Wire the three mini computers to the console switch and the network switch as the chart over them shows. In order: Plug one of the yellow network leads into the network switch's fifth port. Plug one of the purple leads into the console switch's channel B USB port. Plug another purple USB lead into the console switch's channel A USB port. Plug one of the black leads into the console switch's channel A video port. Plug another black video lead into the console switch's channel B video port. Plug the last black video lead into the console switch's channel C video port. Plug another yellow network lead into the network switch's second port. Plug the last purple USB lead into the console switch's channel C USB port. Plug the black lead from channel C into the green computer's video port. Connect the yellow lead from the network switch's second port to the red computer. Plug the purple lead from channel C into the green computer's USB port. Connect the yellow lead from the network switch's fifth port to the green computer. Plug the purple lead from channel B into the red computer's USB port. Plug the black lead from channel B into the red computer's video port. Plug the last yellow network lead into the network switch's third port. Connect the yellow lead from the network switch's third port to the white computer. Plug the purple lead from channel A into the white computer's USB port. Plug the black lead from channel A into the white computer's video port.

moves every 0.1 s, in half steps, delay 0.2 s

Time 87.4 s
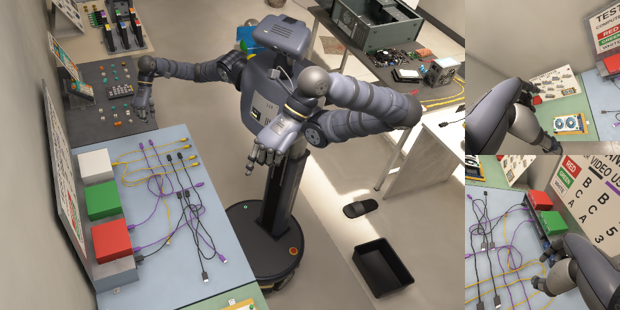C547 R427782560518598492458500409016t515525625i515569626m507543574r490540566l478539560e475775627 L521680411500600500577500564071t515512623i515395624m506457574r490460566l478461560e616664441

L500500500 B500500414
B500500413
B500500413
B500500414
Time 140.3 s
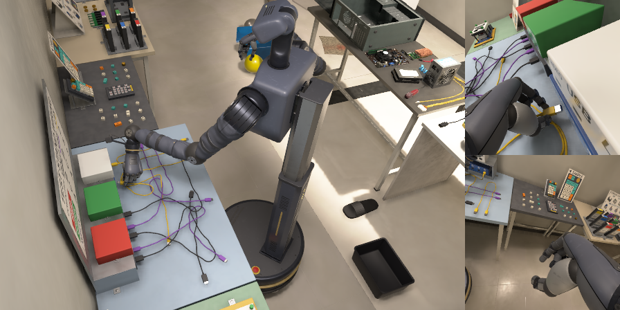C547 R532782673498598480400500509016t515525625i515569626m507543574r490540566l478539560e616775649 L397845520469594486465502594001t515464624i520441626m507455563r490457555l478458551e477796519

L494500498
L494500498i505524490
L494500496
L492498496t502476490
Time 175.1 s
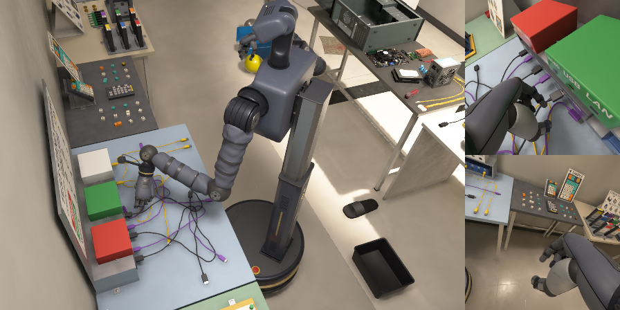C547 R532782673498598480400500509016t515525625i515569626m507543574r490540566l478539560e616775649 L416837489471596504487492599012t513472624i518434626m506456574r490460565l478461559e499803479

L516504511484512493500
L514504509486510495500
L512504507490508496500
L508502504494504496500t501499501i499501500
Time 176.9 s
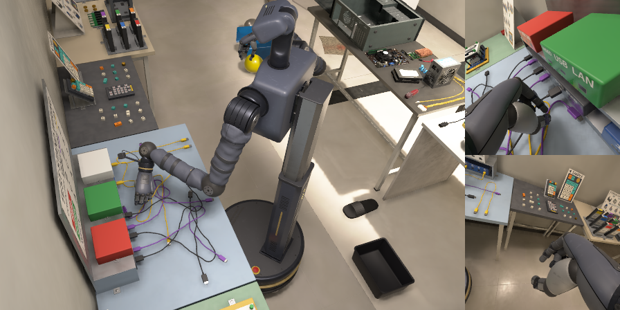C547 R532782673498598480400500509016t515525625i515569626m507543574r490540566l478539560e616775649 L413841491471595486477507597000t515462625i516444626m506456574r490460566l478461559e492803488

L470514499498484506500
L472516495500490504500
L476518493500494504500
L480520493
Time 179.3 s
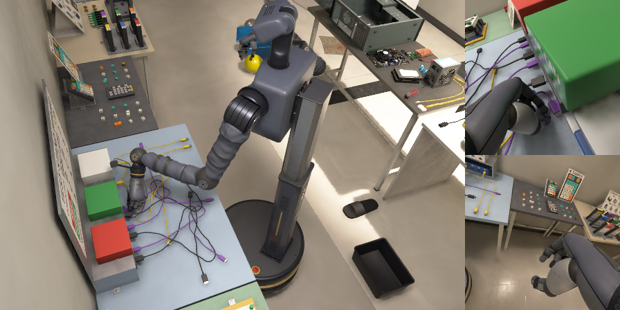C547 R532782673499598480400500509016t515525625i515569626m507543574r490540566l478539560e616775649 L405851493465593491465496594000t515462624i516444625m506456574r490460566l478461559e488803494

L511498526504496496500
L511500526502496496500
L511500526502496498500
L511500526504496498500
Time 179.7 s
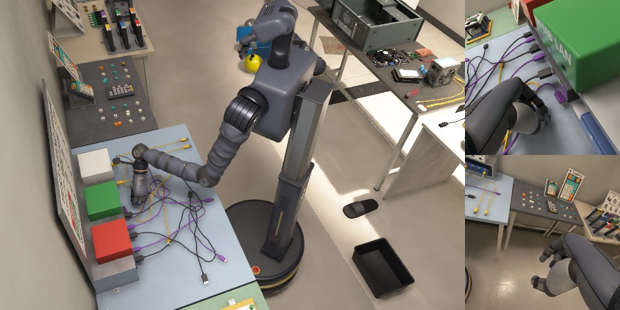C547 R532782673498598480400500509016t515525625i515569626m507543574r490540566l478539560e616775649 L409850499468594492463495593000t515462624i516444625m506456574r490460566l478461559e489803497

L511500524504496498500
L509500520502496498500
L507500518
L505500514502498498500
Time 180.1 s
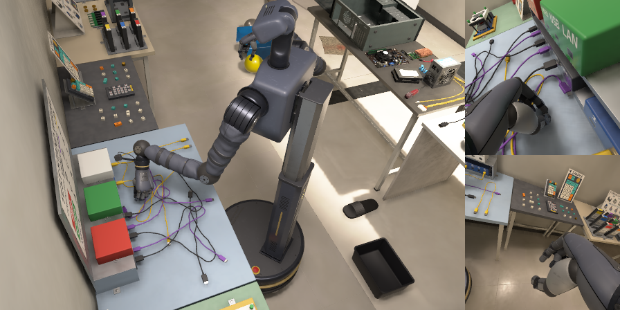C547 R532782673498598480400500509016t515525625i515569626m507543574r490540566l478539560e616775649 L411851505470595493459494591000t515462624i516444625m506456574r490460566l478461559e489804502

L504500508
hold
hold
L500500500
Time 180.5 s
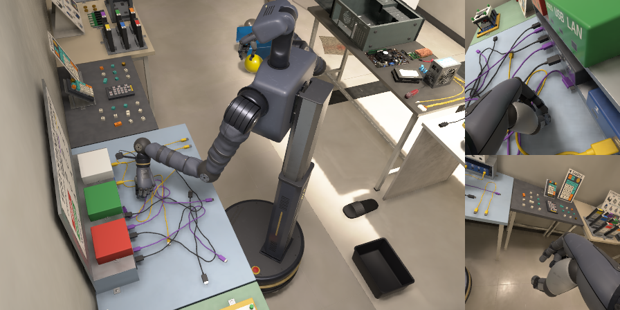C547 R532782673498598480400500509016t515525625i515569626m507543574r490540566l478539560e616775649 L412851507471595493458494591000t515462624i516444625m506456574r490460566l478461559e489804503

hold
Lt500505500i499495500
L502496494500496498500t500507500i499494500
L503492486500490496500
L503490478502486494500
L505490474502484494500
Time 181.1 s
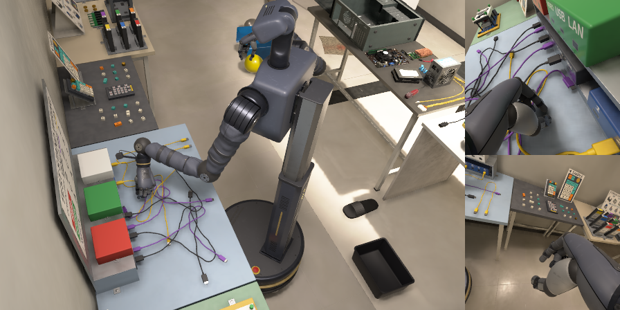C547 R532782673498598480400500509016t515525625i515569626m507543574r490540566l478539560e616775649 L413850506472596493456494590003t515467624i516440625m506456574r490460566l478461559e489803503

L507492470504482496500e491496488
L507496466506478498500e491498486
L506500462506476500500
L506500464506476500500
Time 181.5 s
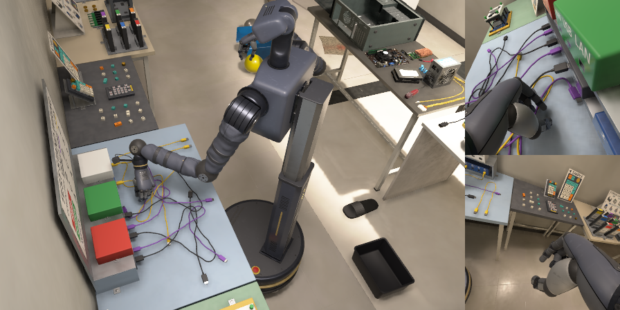C547 R532782673498598480400500509016t515525625i515569626m507543574r490540566l478539560e616775649 L414848502476597491447494584006t515468624i515439625m506456574r490460566l478461559e487803502

L506500462506476500500e498498508
L506500464506478500500e499498514
L507502466504484500500e498498504
L503504470502490500500e498500494
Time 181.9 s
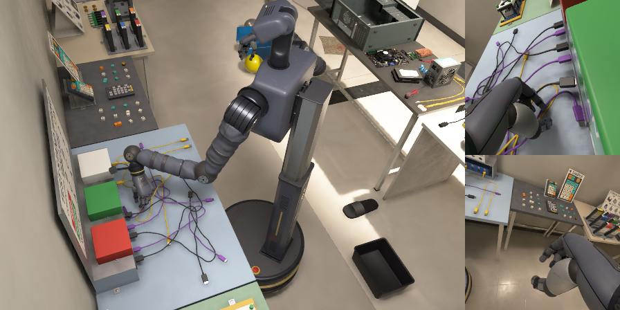C547 R532782673498598480400500509016t515525625i515569626m507543574r490540566l478539560e616775649 L415848493478597492432491573006t515468624i515439625m506456574r490460566l478461559e487803502

L501510478
L501514488500498500500
L500514494
L500512498
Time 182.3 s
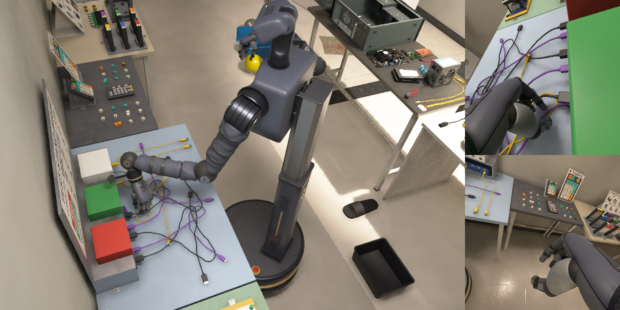C547 R532782673498598480400500509016t515525625i515569626m507543574r490540566l478539560e616775649 L416849487479597492426489567006t515468624i515439625m506456574r490460566l478461559e487802501

Li500498500
hold
hold
Li499497501
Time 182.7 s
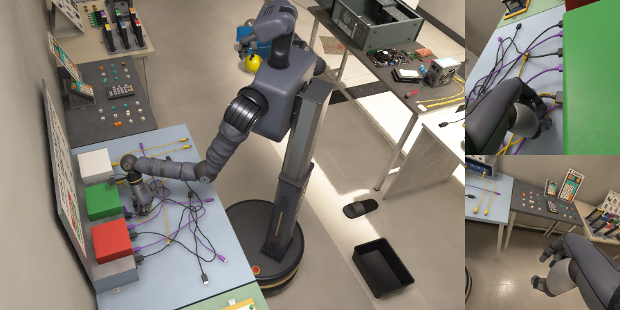C547 R532782673498598480400500509016t515525625i515569626m507543574r490540566l478539560e616775649 L416852486479597492426489566006t515468624i516439625m506456574r490460566l478461559e486802501

Lt500496500i499501501
Li500503500
Lt500496500i500505500
Lt500496500i501506500
Lt500496500
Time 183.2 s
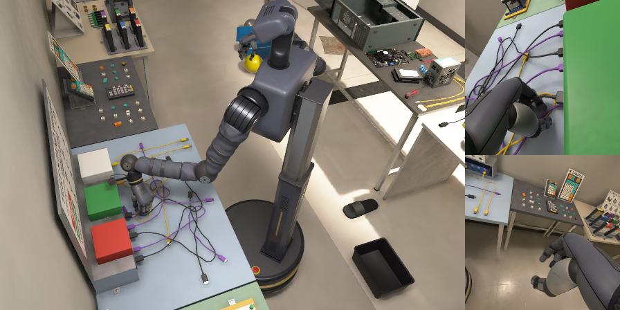C547 R532782673498598480400500509016t515525625i515569626m507543574r490540566l478539560e616775649 L416852486479597492426489566003t515466624i515440626m506456574r490460566l478461559e487802501

Lt500496500i501506500
Lt500496500i501506499
Lt500496500i501506499
Lt500495500i501506498
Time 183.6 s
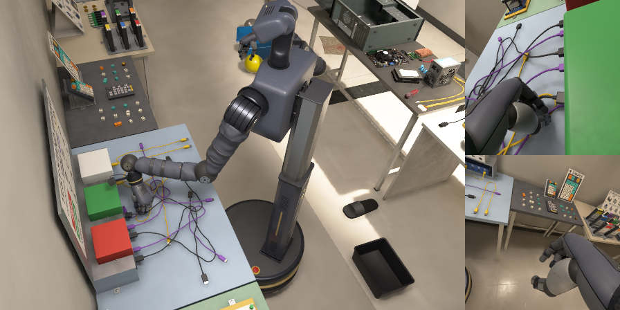C547 R532782673498598480400500509016t515525625i515569626m507543574r490540566l478539560e616775649 L416852486479597492426489566000t515461624i516445626m506456574r490460566l478461559e487802501

Lt500494500
Lt500494499
Lt500494499i500502499
Lt501493497i501505498m500500499
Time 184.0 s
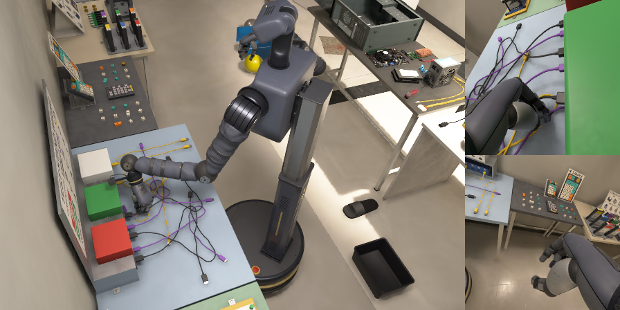C547 R532782673498598480400500509016t515525625i515569626m507543574r490540566l478539560e616775649 L416851486479597492426489566000t515459626i517449625m506456574r490460566l478461559e487802501

Lt501488495i501510496m500500497r500500497l501500498
Lt501485494i502514495
L502498502t502485494m500500497r500500497l501500497
L504494506m500500497r500500497
L505492512m500500497r500500497l501500498
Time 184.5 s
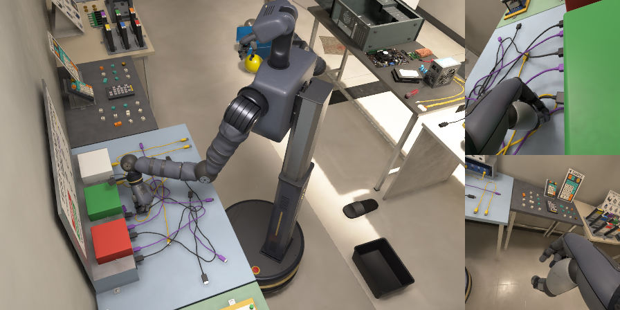C547 R532782673498598480400500509016t515525625i515569626m507543574r490540566l478539560e616775649 L416851486479597492426489566000t514458625i517449625m506456571r490460563l479461558e487803501

L505488518m500500497r500500497l500500498
L505488524500502498500m500500497r500500497l500500498
L505490528500506498500m500500497l500500498e505500526
L503494534500508498500m500500497r500499498l500499498e505500534
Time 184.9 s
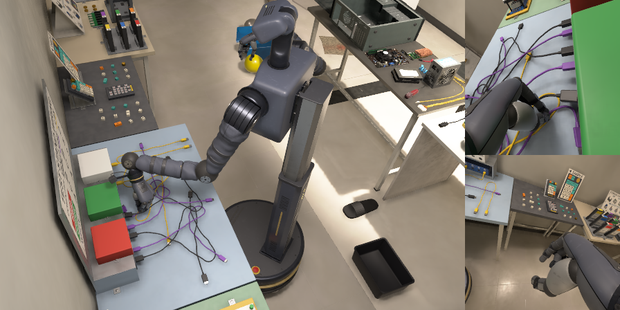C547 R532782673498598480400500509016t515525625i515569626m507543574r490540566l478539560e616775649 L417849489479597492426489566000t514458624i517449626m506456568r490460560l479460555e487803503

L502498538498508498500t502488496i502511496m500500497l500499498e505500532
L502498538498510498500m500499498e503500526
L502500536500510496500t502495499i501504499r499499499l500499499e503498524
L502500536500510496500t502496499i501503499m500500502r499498501l500500501e503498524
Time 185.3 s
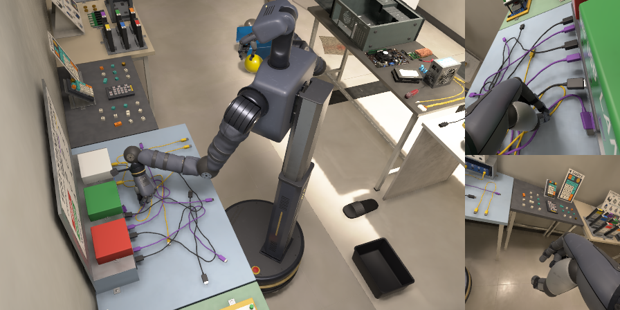C547 R532782673498598480400500509016t515525625i515569626m507543574r490540566l478539560e616775649 L418848497480598493430491571000t514458625i517449626m506456564r491460558l479460552e489803510

L502498536498510498500i501502499m500501504r500499502l500500502e503498524
L504498538498510498500t501496498m500501505r500500503l501501503
L506500538500510496500t501498499i500499500m500501505r500501504l501501504
L508500536500514496500t501498499m500500505r500501504l501501504
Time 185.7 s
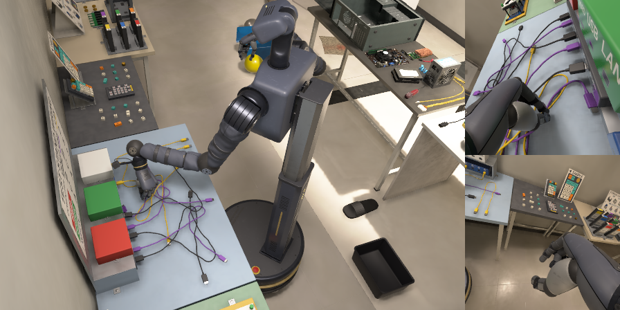C547 R532782673499598480400500509016t515525625i515569626m507543574r490540566l478539560e616775649 L418848505482598493435493576000t514460625i518450625m506456566r490458559l478459553e489802515

L511500534500516496500m500500504r500501504l500501503e517502517
L521502523498518496500m500500503r500500503l500500502e527506513
L529502515498522494500m500500502r500500502l500500502
L530500505500524494500
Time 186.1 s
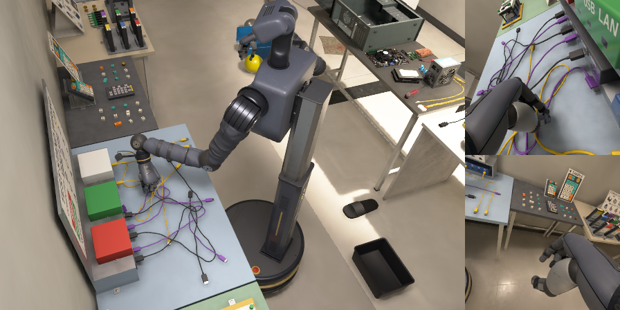C547 R532782673499598480400500509016t515525625i515569626m507543574r490540566l478539560e616775649 L421848512484599495444495582000t514462625i518450625m506456572r490460564l479461558e493803518

L532502499500522494500m500500501r500500501
L532504495498522496500
L532502495498520496500
L526500497500518496500
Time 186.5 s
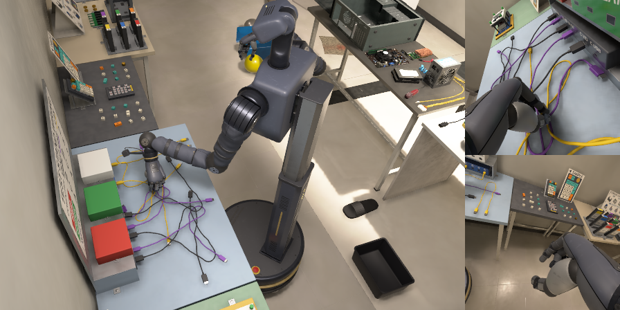C547 R532782673498598480400500509016t515525625i515569626m507543574r490540566l478539560e616775649 L428848513487599496458498591000t514462625i518450625m506457574r490460566l479461559e501806514

L522502499500514496500
L516502497498510496500t501486496i501508497m500500498r500500498l500500498
L512502497498508498500t502481495i502513495m500500497r500500497
Lm500500497r500500497l501500497
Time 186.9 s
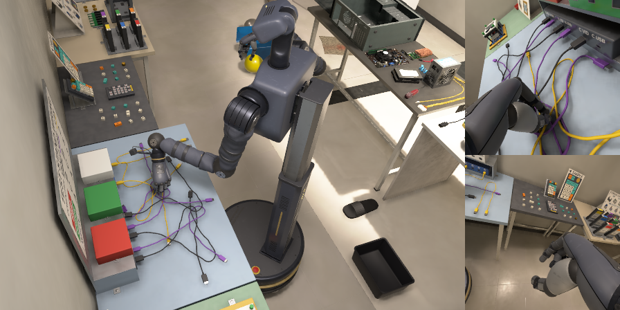C547 R532782673498598480400500509016t515525625i515569626m507543574r490540566l478539560e616775649 L433849513490599497470500595000t514461625i518450625m506457574r490460566l479461559e506807511

Li501512495m500500497r500500497
Lt502482494m500500497r500500497l501499498
Lt503482494i499512494m500500497r500500497l500500498
Li500513494m500500497r500500497l500500498
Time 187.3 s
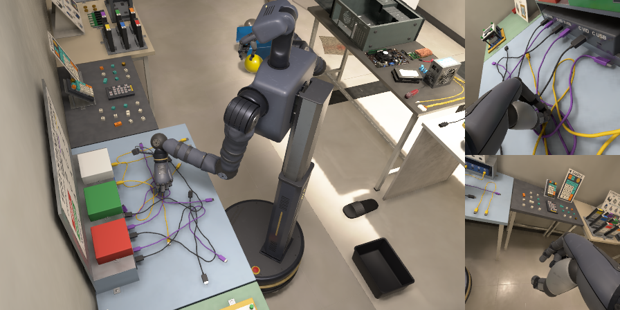C547 R532782673498598480400500509016t515525625i515569626m507543574r490540566l478539560e616775649 L434849512490599496473501596000t513459625i520451625m506457570r490460562l479461556e507807511

Lm500500497l500500498
Lm500500497r500499497l500499498
Lm500500497l500499498
Lm500499498l500499498
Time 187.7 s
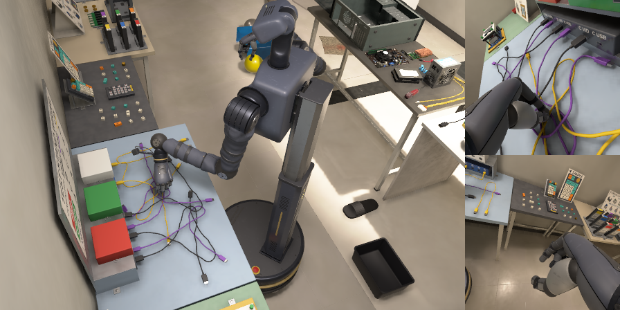C547 R532782673498598480400500509016t515525625i515569626m507543574r490540566l478539560e616775649 L434849512490599496473501596000t512457625i517449625m506456566r490460559l479460554e507807511

Lm500499498r500499499
Lm500499499l500499499
Lm500499499r499499499
Lr499499499
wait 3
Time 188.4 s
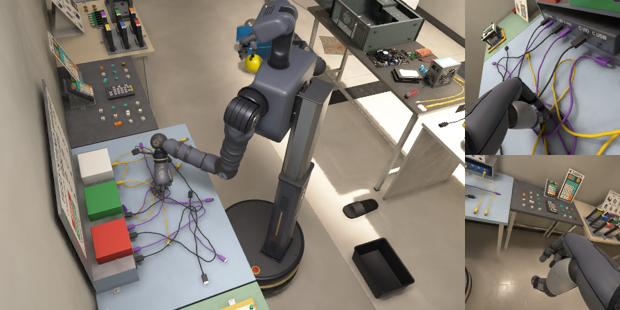C547 R532782673498598480400500509016t515525625i515569626m507543574r490540566l478539560e616775649 L434849512490599496473501596000t512457625i517449625m506455563r490457556l478458551e507807511

Lr500499500
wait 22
L492494496500494502500t504484495i502515494
L482490491500486504500t504492497i501507497m500501503r500501502l500501501
L475490485500480506500t503504499i499496499m500502507r500504505l501502505
L473494481502474506500t503511499i498487501m500500508r500502508l501503506e473492523
L473498477504468504500i499491500m500502505r500501507l501501506e467488531
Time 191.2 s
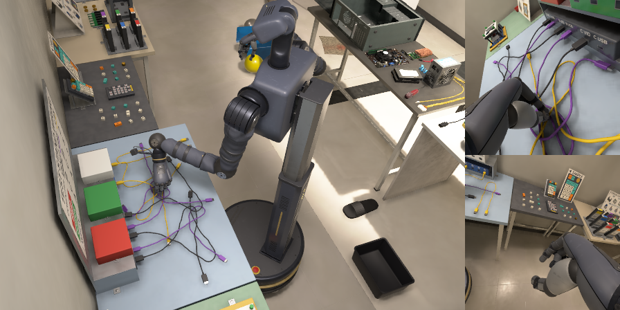C547 R532782673498598480400500509016t515525625i515569626m507543574r490540566l478539560e616775649 L432848511488599496466500594000t512457625i516448626m506455564r490458557l478459552e504806512

L473500475504464502500m500501504r500500504e459486532
L473500475504462502500m500501503r500500502l500500502e457484526
L473500473504462504500i500499500r500500501e455484520
L473500471504462504500m500499502r500500501l500500501e454482512
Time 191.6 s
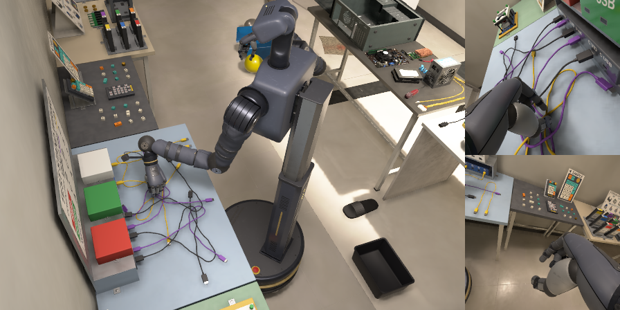C547 R532782673498598480400500509016t515525625i515569626m507543574r490540566l478539560e616775649 L426847506487599495444496583004t515467624i516439625m506457572r490460565l479461558e496804518

L473502471504464504500
L476502465504474502500
L480504455502484502500
L486506453
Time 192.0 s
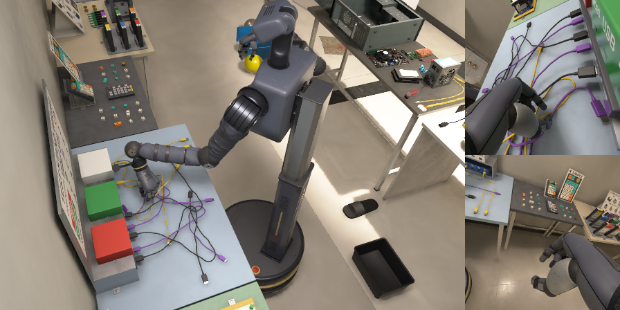C547 R532782673498598480400500509016t515525625i515569626m507543574r490540566l478539560e616775649 L420848500486599495424492564005t515468624i516438625m506456574r490460566l478461559e486800520

L490508460
L495516474500500500500
L497522488
L500518498
